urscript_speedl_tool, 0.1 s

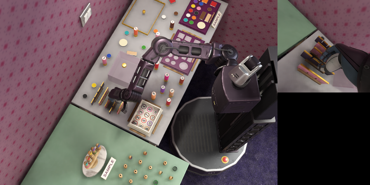R -94 1747 615, 0 100 0, -89 0 46, 17, tips 13 24 105, 20 54 105, 5 54 105, -8 33 55, -18 33 50. Base. Camera 1801, 1 94 35, 100 -2 0

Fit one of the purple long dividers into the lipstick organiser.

speedl(in_tool([0.000, 0.000, 0.026, 0.00, 0.00, 0.00]), a=5)
rq_move(237)
set_thumb([0.000, 0.000, 0.000])
set_index([0.000, -0.009, 0.000])
set_middle([0.000, -0.009, 0.001])
set_ring([0.000, 0.000, 0.000])
set_little([0.000, 0.000, 0.000])
set_base([0.000, 0.000, 0.00])
